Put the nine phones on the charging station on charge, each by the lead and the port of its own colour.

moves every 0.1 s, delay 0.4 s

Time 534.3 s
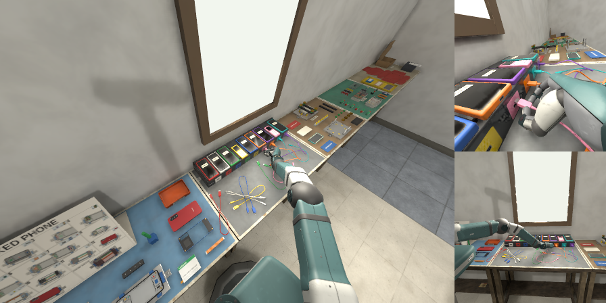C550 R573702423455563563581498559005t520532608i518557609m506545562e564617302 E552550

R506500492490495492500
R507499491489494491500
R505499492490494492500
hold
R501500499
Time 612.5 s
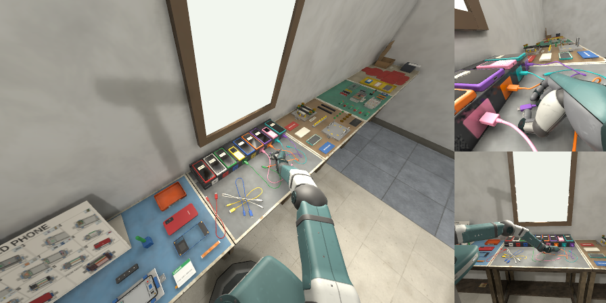C550 R581707420458564564583498556013t517527606i517567607m506543574e568620302 E552550

Rm500501501
hold
Rt500501500i500498499
Rt501505500i501494499m500501500
hold
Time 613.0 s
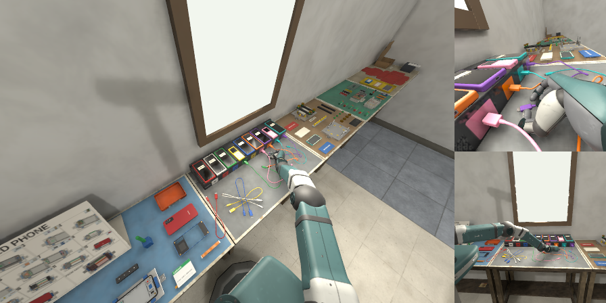C550 R581707421458564564583499556012t517527606i517566608m506543574e568621302 E552550

hold
Rt500502500i500495500m500500501
hold
R499502500i500500501
R499504500t500501499i500498499
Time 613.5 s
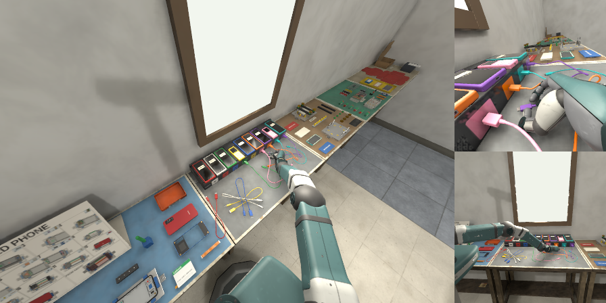C550 R581707421458564564583498556007t518531606i518562607m506544573e568621302 E552550

R499507500t500504498i501495498m500500497
R499509500t500505497i501493497
R499510500499500500500m500500497
R498512500t500505498m500500497
R498512499t500505498m500500497
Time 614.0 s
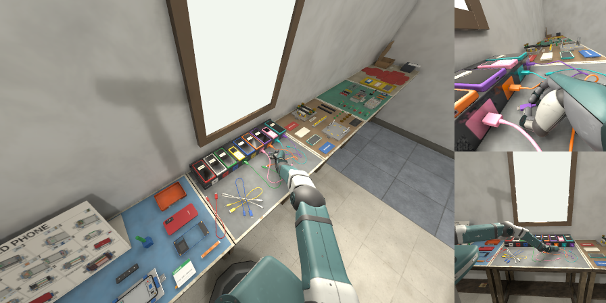C550 R581707421458564564583498556004t518532606i518560608m506543573e568622302 E552550

R497513499m501500497
R497514499i501494498m501500497
hold
hold
Rt499506498m500500497
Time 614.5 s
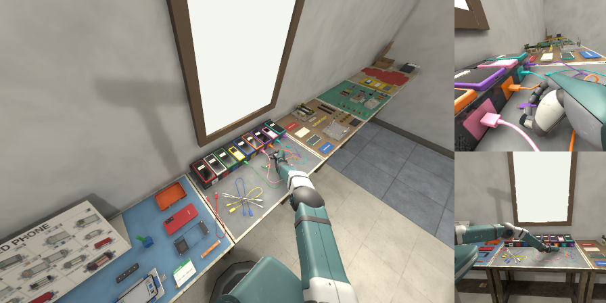C550 R582707422458564565583497556003t519534606i518558607m506544569e568624302 E552550

Rt500511495i502490495
Rt501517490i504484490
Rt501519489i504482489m501500497
hold
Rt501520488m501500497
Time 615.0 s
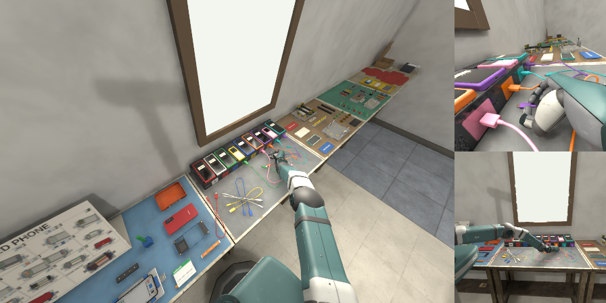C550 R582708422458564565582497556003t519534606i519557607m506545567e568624302 E552550

hold
R500502501500500500500
Rt500518490i503485491m500499499
Rt499509495i501494496m500500502
R499502500t498500499i500503500m500500506
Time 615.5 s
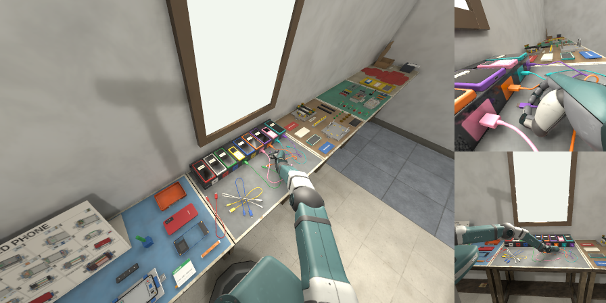C550 R581707422458564565582497556003t520534607i519557607m506546565e568624302 E552550

Rt498497500i499506501m500499509
Rt498496500i499507501m500499509
R500502500t498496500i499506500m500500507
R501502500t498496501m500500505
Ri500501500m500501505
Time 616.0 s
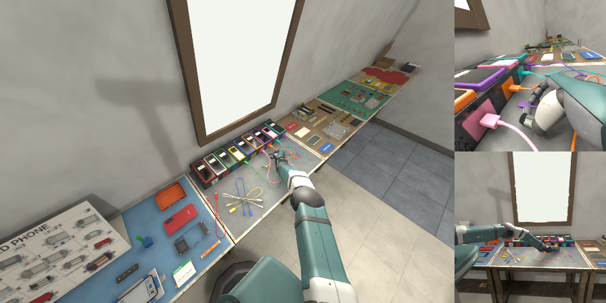C550 R582707422459564565582496557003t519534606i518559607m506544569e568624302 E552550

R499505499499500501500i500499500
R497509497498501503500i500498500
R496511496t498499500
R496511497
Rm500501501
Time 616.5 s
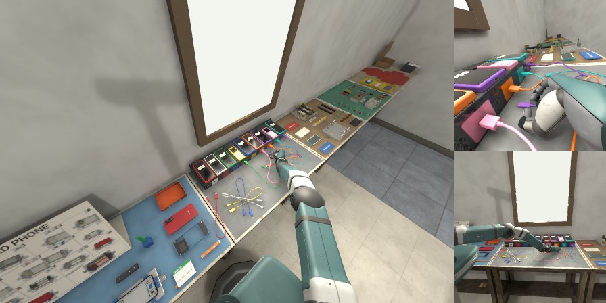C550 R582707422459564565583497556009t518530606i518565608m507543575e568623302 E552550

Rt500503499i501496499m500500498
Rt500508497i501492496m500500497
R497511499t501513495i502488494
R496510502t499498501i499503501m501499499
R494510504499500502500t499495503i499505503
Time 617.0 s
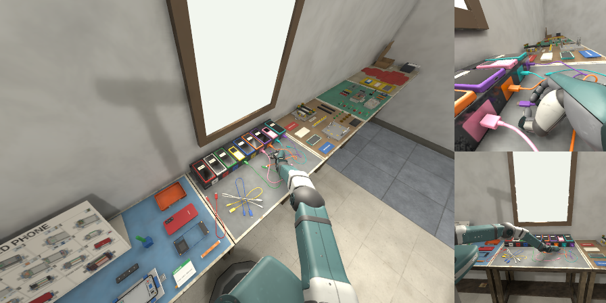C550 R582707422458564564583498556009t518530606i518564608m506544576e568623302 E552550

R493510504t499494503
Rt500495502
R492511503t499496501i500501500
Rt499497501
Rm500501502
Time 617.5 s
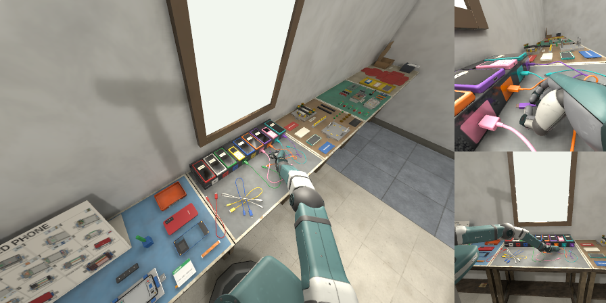C550 R582707423458564564583498556006t518532606i518563608m506543573e568625302 E552550

R500502502500500500500
hold
Ri500499500m499502503
Rt499500500
R497503500t499500500
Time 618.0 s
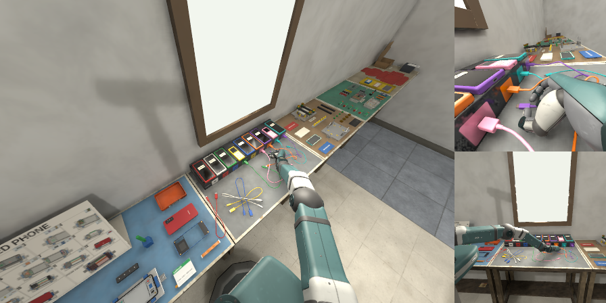C550 R583707423459565564583498556009t518529607i518564608m507543573e568625302 E552550

R497503501t499501500
Rt500505500i501495500m501500500
hold
Ri500495500m500499499
Rt500503500i500495500
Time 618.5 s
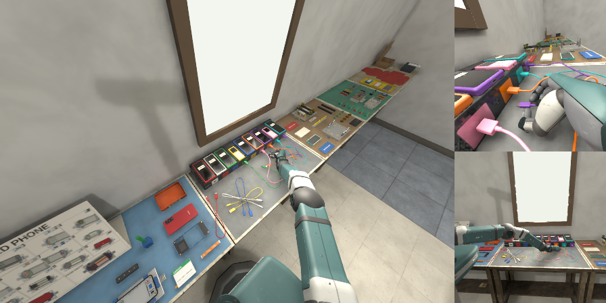C550 R583707423458564564583498556010t518529607i518563608m506544575e568625301 E552550

Rt500499499i500499499
R499505499t500501498i501497498m500500499
R499508499t500504497i501494497m500500497
R499509499i501493497m500500497
R499511499t500505498m500500497
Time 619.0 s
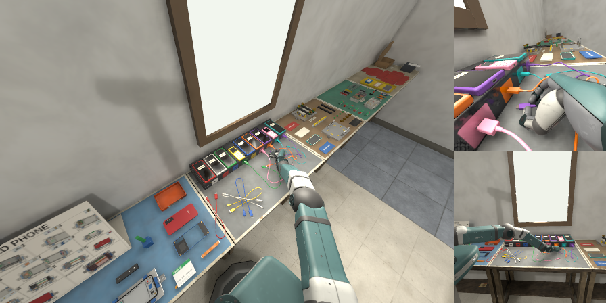C550 R582707423458564564583498556003t518533607i518558609m506543574e568625301 E552550

R498512499t500505498m500500497
R498513499m500500497
Rm501500497
hold
hold
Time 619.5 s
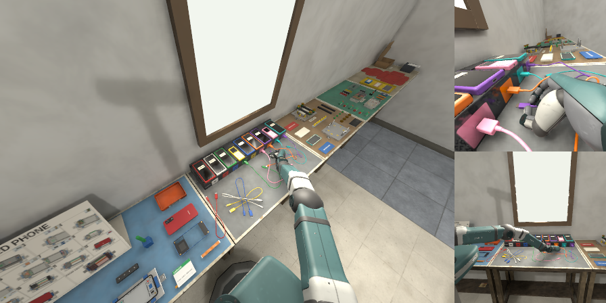C550 R583707424459564565583497556002t519534606i519557608m506544571e568627302 E552550

R498514499t500510495i502490495m500500497
Rt500516492i503485491
Rt501519489i504482488
Rm501500497
hold
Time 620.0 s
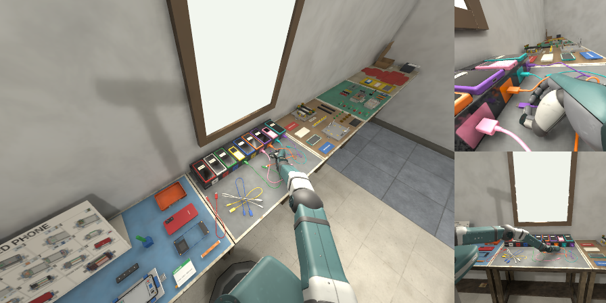C550 R583707424459564565583496556003t519534606i519557607m506545569e568627302 E552550

Rt501520488i504482488
hold
R497513497
R498510494
R498509491498501502500m500500497
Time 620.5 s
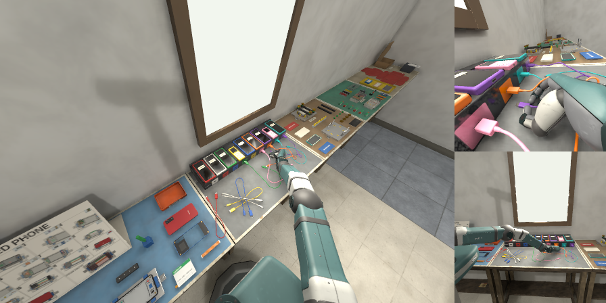C550 R583708424459564565583496556003t520534606i519556607m506546567e568627302 E552550

R497508488498501503500
R496509486
R496509487499501503500
R497510490i504482488m501499498
R498510493
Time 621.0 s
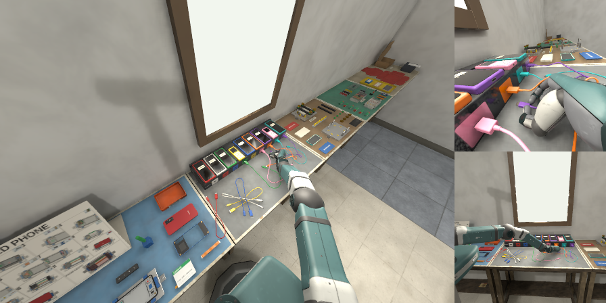C550 R583707422459565564583497556003t520534607i519556607m506546565e568623302 E552550

hold
hold
R500501501500500500500
hold
R500501500
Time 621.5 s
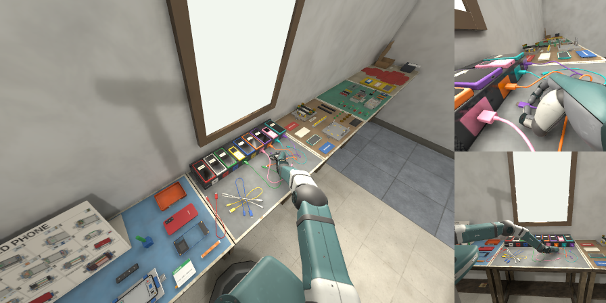C550 R582707419459564565583498555003t520534607i519556607m506546564e568619302 E552550

hold
hold
hold
R500500500500500500500
hold
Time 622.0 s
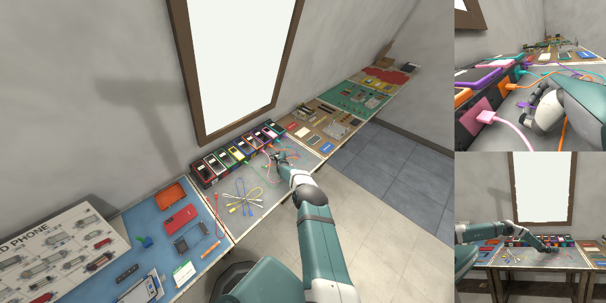C550 R582707419459564565583497556002t520534607i519556608m507545563e568619302 E552550

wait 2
Rt500519488i504483489
Rt500509496i502492496
Rt500499500i500501500
Rt500497500i499503500
Rt500495501i499505500
Rt499493501i498509500m500500502
Rt498497500i499508500m500498508
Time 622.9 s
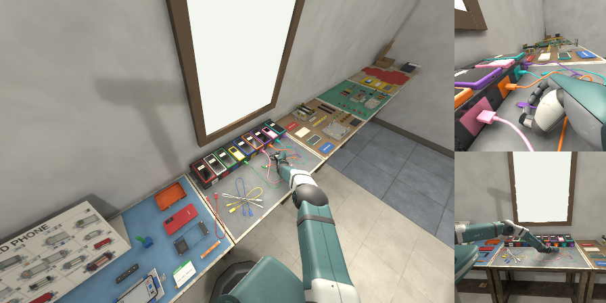C550 R582707419459564565583497556003t520533607i519556608m507545563e568619302 E552550

Rt498500499m500499507
Rt498502498m499499510
R499504499499500501500i500499500m499501508
R497508498499501502500t498501499m499501508
R497510497499501502500m500501507
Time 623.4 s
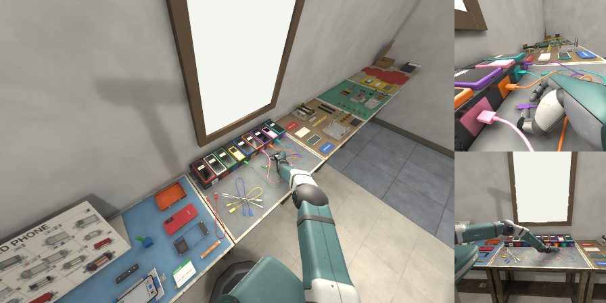C550 R582707419459564565583497556012t519528607i517566608m507544569e568619302 E552550

R497510498
Ri500498500m500502505
hold
Rm500502503
R495510501
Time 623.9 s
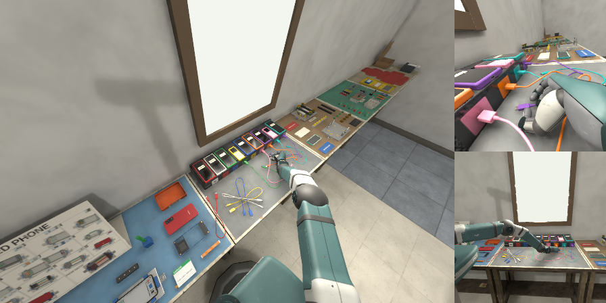C550 R583707419458564565583498555010t518530606i518566608m506542576e569619302 E552550

R493510503499500502500t498499501m500503502
R491510506499499501500i499498500
R489510508
R488511508499499501500t499499501i500499500m500502502
R489512506t499498501
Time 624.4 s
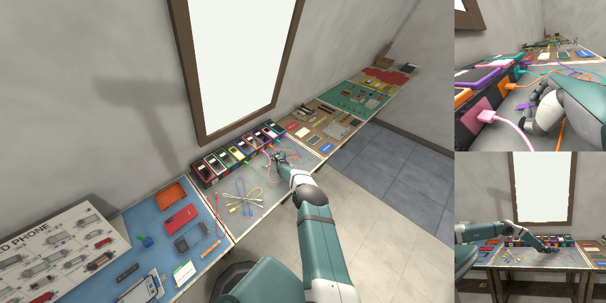C550 R582707419458564565583499555010t517529606i518565608m506543576e569619303 E552550

R489512505
Rm501501501
Rt499498502
Ri500501500
hold
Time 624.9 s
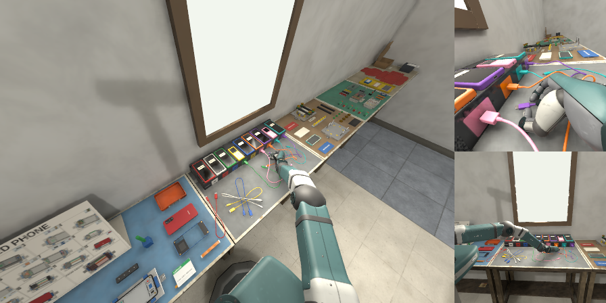C550 R581707421458564564583498556010t517529606i518564608m506544576e568621303 E552550

R492512502499500502500m500499500
R491510502
R491509502
Rm500499499
hold
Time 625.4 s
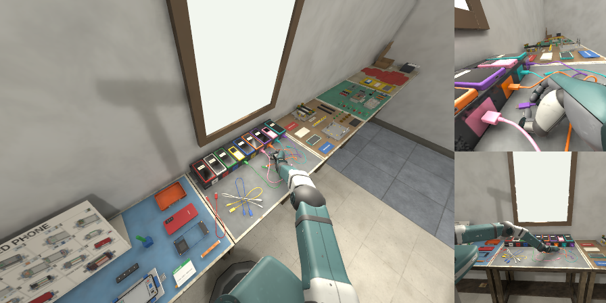C550 R581707421458564564583498556011t517529606i518565608m507545576e568621303 E552550

Rm500498499
Rm500498498
Rt499503501i500495500
Rt500504500m500499499
Ri501495500
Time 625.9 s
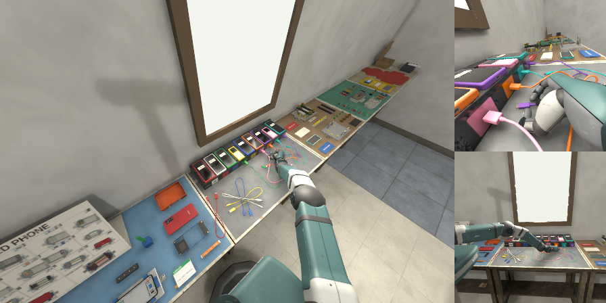C550 R580707421458564564583499556011t517529606i518565608m506544575e567621302 E552550

Rt500503500i501495500
R497511500i501495500
R496512501t499502500i500495500
R496513500t499499499i500499499
Rt499503498i500496498m500500499
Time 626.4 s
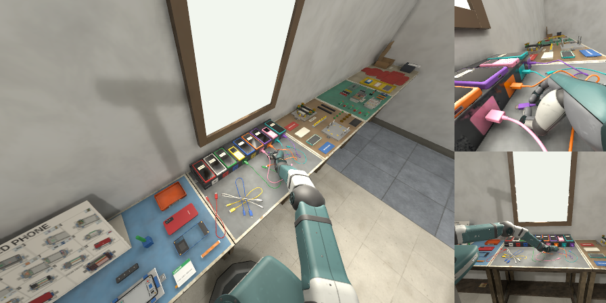C550 R580707421457564564583499556004t518533607i519559608m506544574e567621302 E552550

R495514500m500500497
R495514500
Rt500504498i501496498m501500497
Ri501495498m501500497
Rt500505498
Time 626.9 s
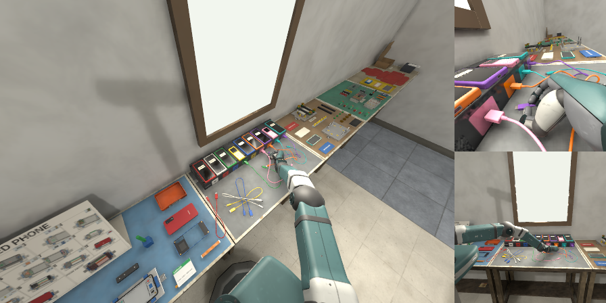C550 R580707422458564564582498556002t518533606i519557608m506543572e567622303 E552550

Ri501494497m501500497
Rt499506497i501493497m500500497
Rt499507497
R494515498i502492496
Rt500508496
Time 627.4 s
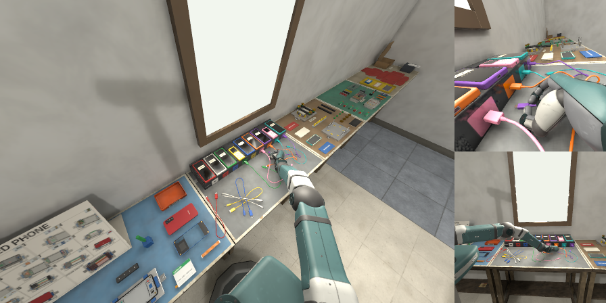C550 R580707422458564564582497557002t519534606i519557608m506544570e567623302 E552550

Rt500509496i502491496
Ri501490495
hold
Rt500511495i500489494
hold
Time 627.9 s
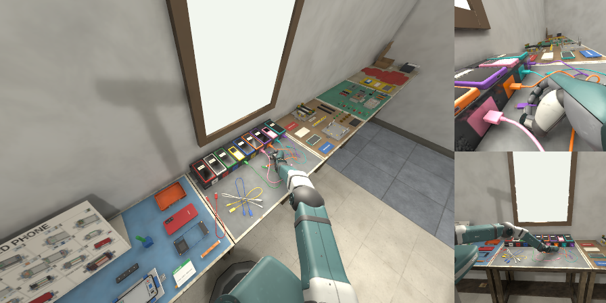C550 R580708422458564564582498557002t519534606i521557608m505544569e567623302 E552550

Rt500512494i501488493m501500498
hold
hold
R495515498t501513493i503486492m501500498
hold
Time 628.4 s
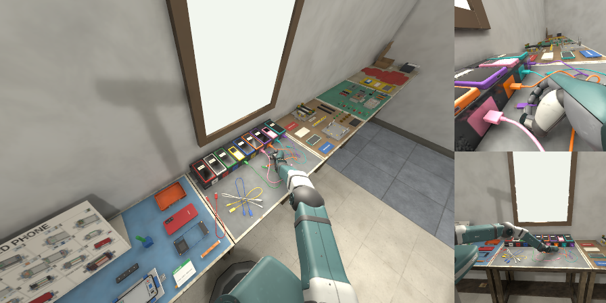C550 R580707422458564564582498557001t519534606i519557608m505544568e567623302 E552550

Rt501514493i503485492
R500504500499500501500t501515492i503485491
R500507497499501502500
R501509494499502502500t501516491i503484490
R505510491t501517490i503483489
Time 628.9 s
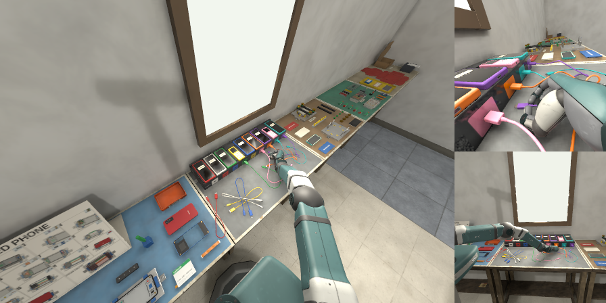C550 R580707422458564564582498557002t518534606i519557608m506545567e567623302 E552550

R507510491499502502500t501515492i503486491m500499500
R506510494499502502500t500506497i501496495m500500502
R504510496t499496501i499507499m500497505
Rt499491500i499512499m500500507
Rt498489501i498513501m500501508
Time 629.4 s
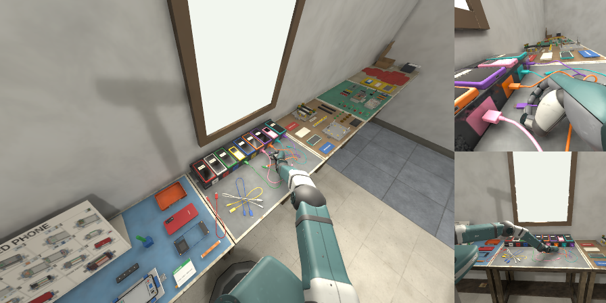C550 R582707420458564565583498556001t518535606i519556609m506544566e569620302 E552550

Rt498490501i499507501
Rt498493501i499504501m501502506
R497510499t497495501
R496510500m501502505
Rt498502499i500497499m500502502
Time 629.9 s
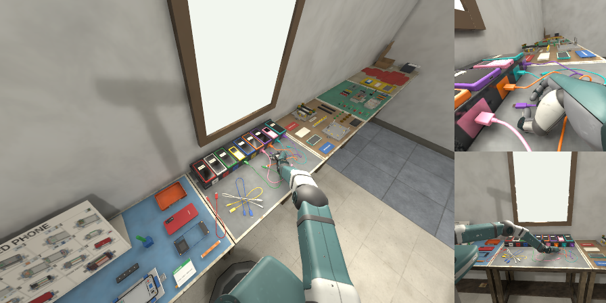C550 R584707419459564565584498555014t519526606i518567607m506542572e569620302 E552550

Rt500510497i502490496m500501499
Rt501517494i503483493m500500497
Rt499500501i499503502m500501501
R495509499t499493503
R495506499t498489504
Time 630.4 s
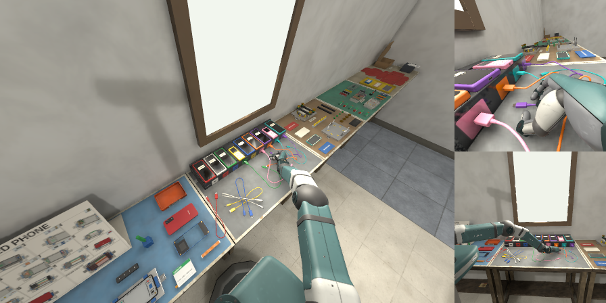C550 R584707419459564565584498555013t518526606i518565606m506542573e569620302 E552550

R495501500t498492502m500502503
R496497500t498494501m500502504
R497493501i500502500m500502504
R497494501t499500500
Rt501503500m500501500
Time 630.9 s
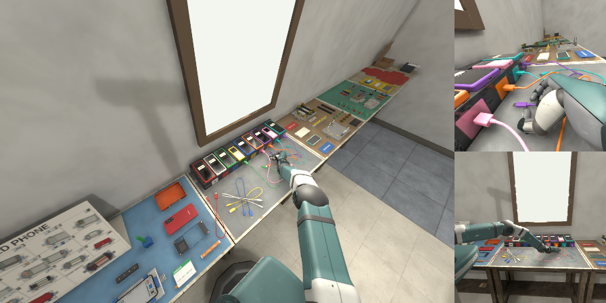C550 R583707419459564564584499555014t518525607i517567608m506543573e569619302 E552550

R499500500t501504499i500499500m500499499
hold
Rt501503499i500497500m500499499
R498497504500499499500t501506498i501494497m500500498
R496495507499498498500t500502500i500499500m500500499
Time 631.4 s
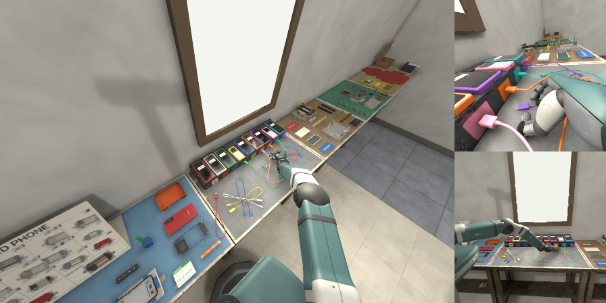C550 R582705418458564564584500555017t517525607i517568608m506544575e568617302 E552550

R496496508499498498500t500506498i501493497m500500498
R497499507500498498500t500498501i500501501m500500501
R498504505t500498501i500502501m500500501
R499508502i499504502
R500510500i499503502
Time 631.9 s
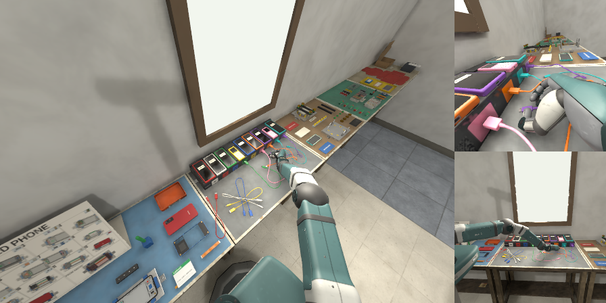C550 R581704421458565563583499556009t517530605i518564607m506544574e568618302 E552550

R500507500
R500504500i500500499
Ri500499499
hold
hold
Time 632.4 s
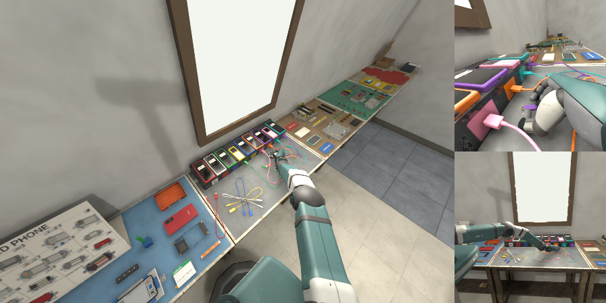C550 R581707422458566563582497557013t517528606i517567609m506543574e567623302 E552550

Rt500505500i501495500
hold
Ri501495500
Ri501495500
Ri500495500
Rt499497500i500495500
R500502499t500498500i500499500
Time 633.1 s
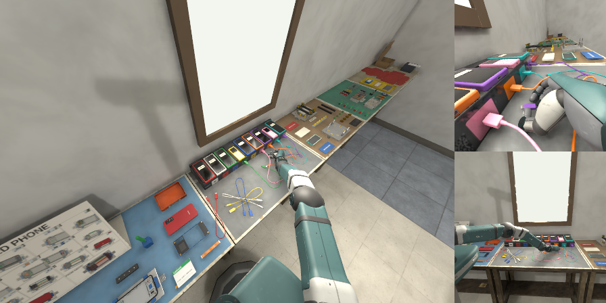C550 R581707422458566563582497557007t518531606i518562608m506543574e567623302 E552550

R500504499t500502499i500498499m500500499
R500507499t500505498i501496497m500500497
R500509499t500506498i501494497
R500511499t500506498m500500497
R499512499m500500497
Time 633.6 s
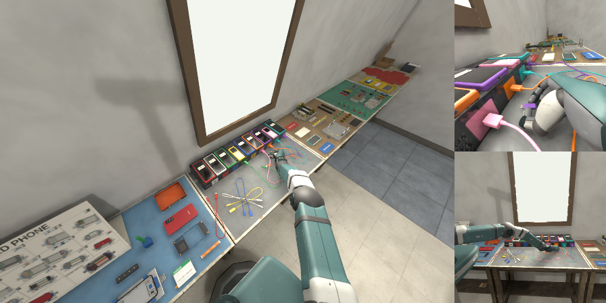C550 R581707422458566563582497557005t518531606i518558608m506543574e567623302 E552550

R499513499m500500497
Rm500500497
R499514499
R499515499m500500497
hold
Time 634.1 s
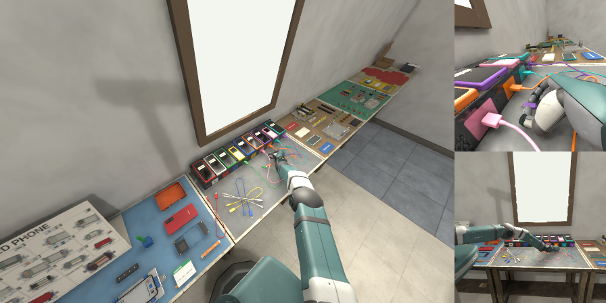C550 R581708423459565563582496557002t519533606i519557607m506544570e568625302 E552550

hold
Rt498508497i501492497m501500497
Rt499514493i502487493
Rt500519489i503483489
Rt500520489i503482489m500500497
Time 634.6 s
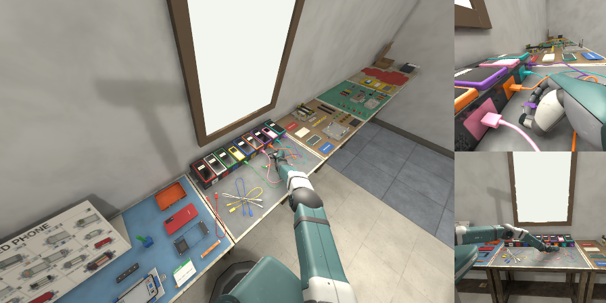C550 R581708423459565563582496558002t520533606i519557607m506545567e568626302 E552550

hold
Rt500520488
hold
R500503501500500500500t500522487i503481487
R499505498499500501500t500523486i504480486
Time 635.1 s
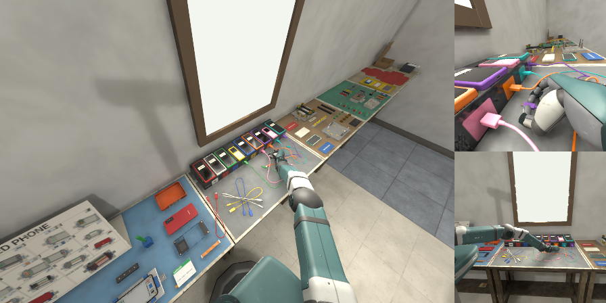C550 R582708423459566563582496558002t521534606i520556607m506546565e568626302 E552550

R497505495499501502500m501500499
R495500491498500502500t500523485
R494494492497500501500
R496486497497499500500
R499479503497499499500t500520488i504482489m500500499
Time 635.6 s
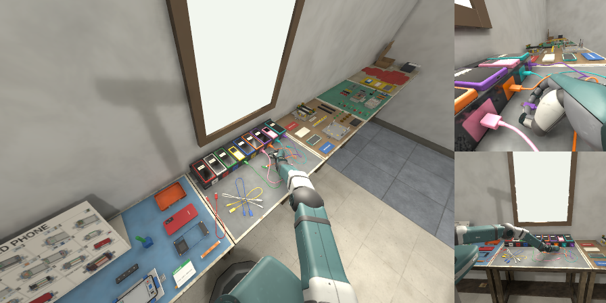C550 R581707422458566563582497557002t520534607i519556608m506545563e567623302 E552550

R500479508t499516491i503485492m500500498
R500482512498499500500t498512493i502489494
R499484511t499512493
R498486508m500500501
R498491504
